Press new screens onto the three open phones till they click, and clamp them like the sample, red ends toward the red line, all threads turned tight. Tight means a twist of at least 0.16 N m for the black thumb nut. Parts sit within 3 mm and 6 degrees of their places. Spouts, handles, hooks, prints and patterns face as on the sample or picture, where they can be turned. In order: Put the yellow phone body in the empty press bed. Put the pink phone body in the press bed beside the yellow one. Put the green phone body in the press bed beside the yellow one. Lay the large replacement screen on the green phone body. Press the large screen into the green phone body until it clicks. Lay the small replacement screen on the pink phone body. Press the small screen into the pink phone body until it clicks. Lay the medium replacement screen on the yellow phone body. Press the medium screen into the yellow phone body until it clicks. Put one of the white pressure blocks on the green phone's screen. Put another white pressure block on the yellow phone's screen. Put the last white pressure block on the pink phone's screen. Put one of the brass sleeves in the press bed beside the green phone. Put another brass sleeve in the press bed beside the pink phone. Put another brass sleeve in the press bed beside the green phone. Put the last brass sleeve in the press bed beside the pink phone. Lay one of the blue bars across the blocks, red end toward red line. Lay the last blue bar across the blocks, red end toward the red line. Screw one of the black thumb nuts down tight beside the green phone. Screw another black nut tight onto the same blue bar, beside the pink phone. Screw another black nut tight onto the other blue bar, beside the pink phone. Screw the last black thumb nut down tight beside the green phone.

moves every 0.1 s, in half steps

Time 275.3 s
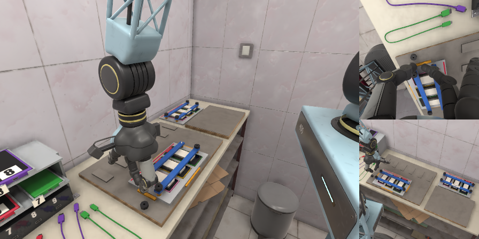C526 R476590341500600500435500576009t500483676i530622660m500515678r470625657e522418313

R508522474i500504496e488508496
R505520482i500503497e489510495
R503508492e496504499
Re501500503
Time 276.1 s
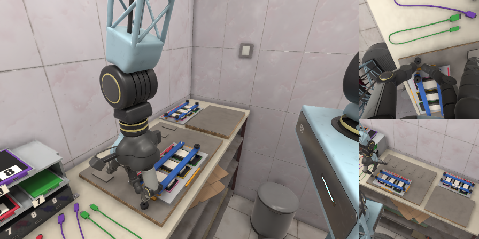C526 R477593337500600500430500572009t500483676i530619662m500515678r470625657e520420313

R500514500500456500500i500503497
R501516498500444500500i500507494
R501516498500446500500
R500516500500456500500i500507494
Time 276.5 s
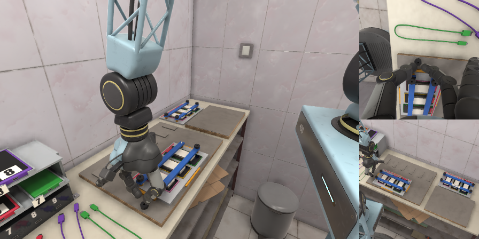C526 R477596337500600500410500543009t500483676i530621660m500515678r470625657e518421318

R500520500500472500500
R502524501t500502500m500498500
R500518500500496500500t500505500m500495500
hold
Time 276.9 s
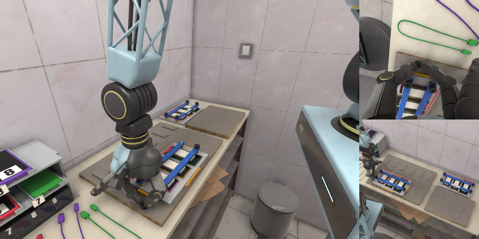C526 R477601337500600500405500531007t500484676i530625657m500514678r470625657e515423321

Rt500505500m500495500
Rt500506500m500500499
Rt500501499m500498499
Rt500504498i500499501m500492497r500498502
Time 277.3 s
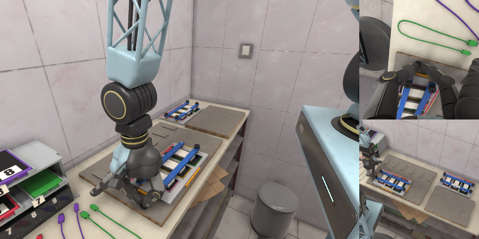C526 R477600337500600500405500531000t500488676i530625657m500511678r470625657e515423321

Rt500506497i500495504m500487495r500494505
Rt500509496i500491508m500484493r500493506
Rr500492506
Ri500492506r500492506
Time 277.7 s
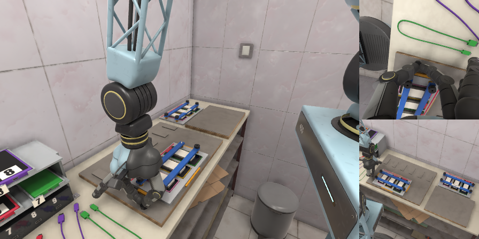C526 R477600337500600500405500531000t500488676i530618663m500510678r470618662e515423321

Ri500492506r500492506
Ri500492506r500492505
R503498499i500492505r500492505
R502480501i500495503r500492505
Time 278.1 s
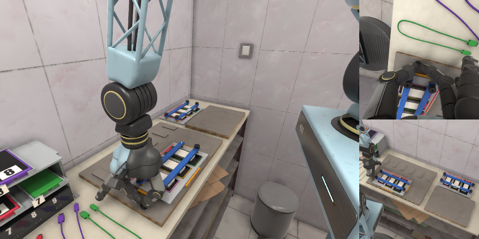C526 R477600337500600500405500531000t500488676i530609670m500510678r470608669e515423321

R502460501i500498501r500492505
R501452506500490500500i500497502r500492505
R505458511500476500500
R507462522500458500500
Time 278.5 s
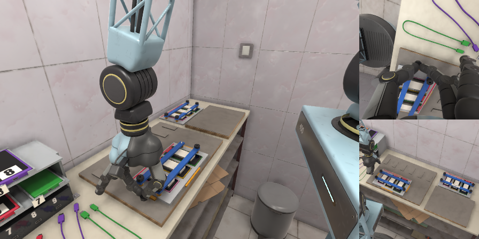C526 R478592338500600500403500523000t500488676i530605672m500510678r470600675e522418321

R513464531498442499500
R518472544498424499500
R521482558500414500500
R524492563500412500500
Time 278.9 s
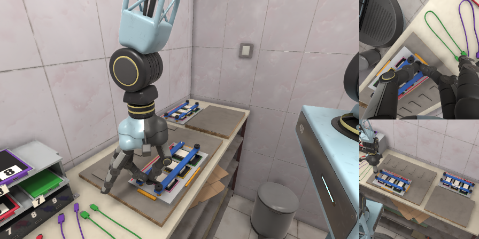C526 R481586346500600500404500473000t500488676i530603673m500510678r470599675e529413332

R524498563500414500500
R525500562498414499500
R525500562498416499500
R524500563500416500500
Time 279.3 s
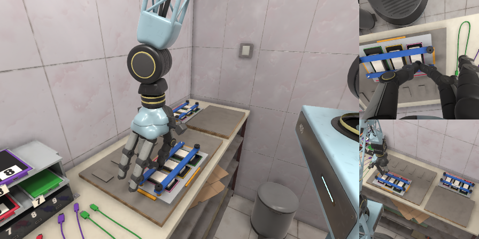C526 R486586359500600500437500422000t500488676i530603673m500510678r470598675e534412347

R524500563500416500500e525500562
R525500562500414500500
R525500562500414500500
R524500560500416500500
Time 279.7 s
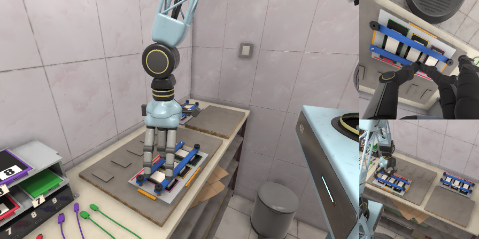C526 R491586372500600500494500400000t500488676i530603673m500510678r470598675e540413361

R523500562500416500500
R523500562500416500500
R524500563499414502500
R525500562499414502500
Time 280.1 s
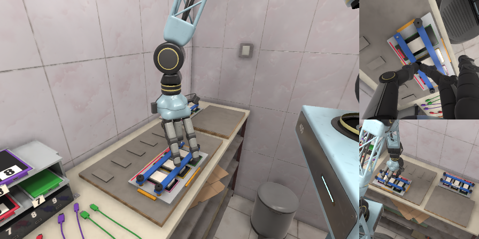C526 R496586385500600500552500415000t500488676i530603673m500510678r470598675e548414375

R525500562500416500500
R523500555500422500500
R519500550500432500500e539512549
R518502541500448500500e535514544
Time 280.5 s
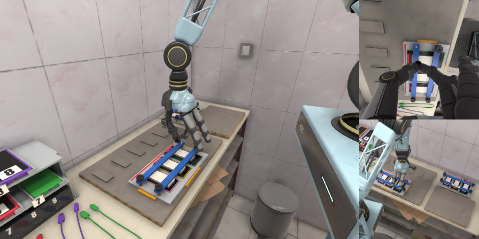C526 R501586396500600500589500455000t500488676i530603673m500510678r470598675e558417388

R514504536500464500500e535516544
R515514535500480500500e532522549
R515524535e523528550
R509522526e514522536
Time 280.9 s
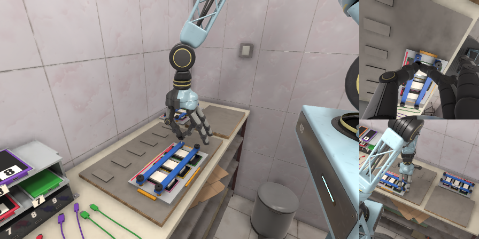C526 R504589404500600500596500472000t500488676i530603673m500510678r470598675e564421398

hold
hold
hold
R500506500500498500500
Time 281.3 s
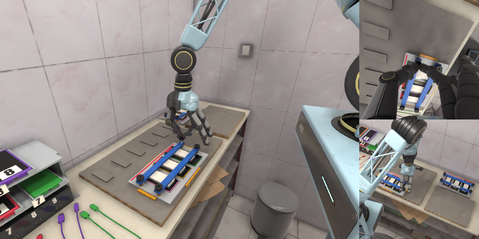C526 R504590405500600500596500472000t500488676i530603673m500510678r470598675e565423400

R498510499e500510514
R497514498e504514519
R498512499500508500500e500512514
R500508500500542500500
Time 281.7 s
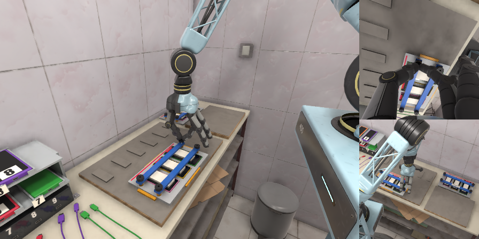C526 R504592405500600500596500471000t500488676i530603673m500510678r470598675e565425403

R499502497502580501500
R498502496502604501500
R498502496500610500500
R497502498498614499500
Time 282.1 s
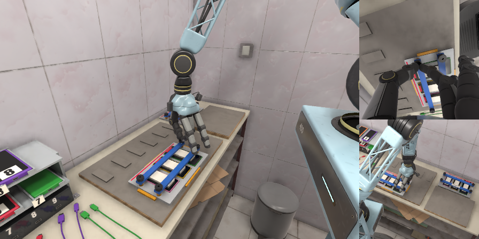C526 R504592405499600500558501419000t500487676i530603673m500509678r470598675e558422395

R497502498499616497500
R497502498501616498500
R498502499501616498500
R498502499500616500500
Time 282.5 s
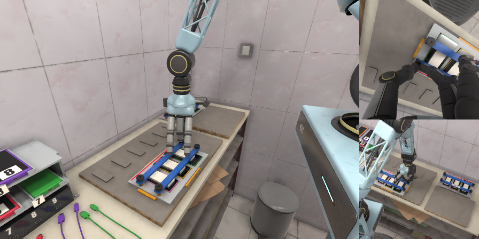C526 R503592405500600501480500402000t500487676i530603673m500509678r470598675e550419386

R498502499500616500500
R498502499500584500500
R499502497498540499500
R501502498
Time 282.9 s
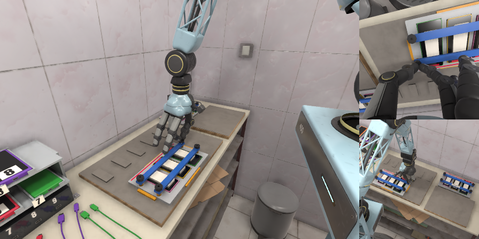C526 R502592405500600500429500430000t500487676i530603673m500509678r470598675e545419381

hold
R502502497500500500500
R501502498500530500500
R500500500500574500500
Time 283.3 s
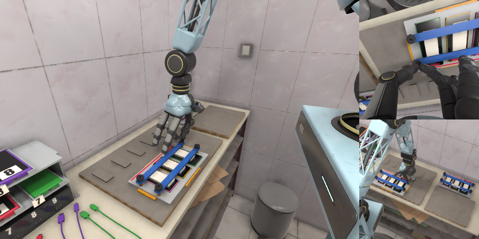C526 R502592405500600500423500436000t500487676i530603673m500509678r470598675e544419380

R499500502500604500500
R501500503500614500500
R502500501500614500500
R502500501500614500500
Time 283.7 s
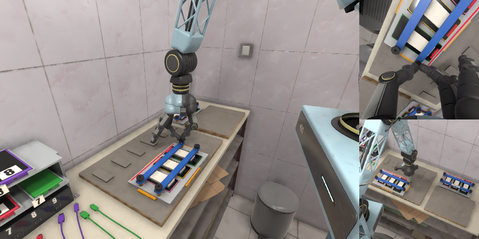C526 R502592406500600500400500507000t500487676i530603673m500509678r470598675e539418374

R503502502500614500500
R503502502500614500500
R504502501501614498500e460506455
R504502501501614498500
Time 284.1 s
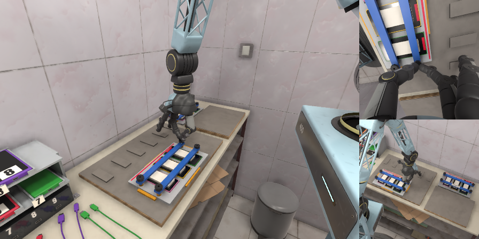C526 R503593407500600500437500578000t500487676i530603673m500509678r470598675e532419366

R504500498501612498500
R504502498500612500500
R504502498500612500500
R504500498500614500500
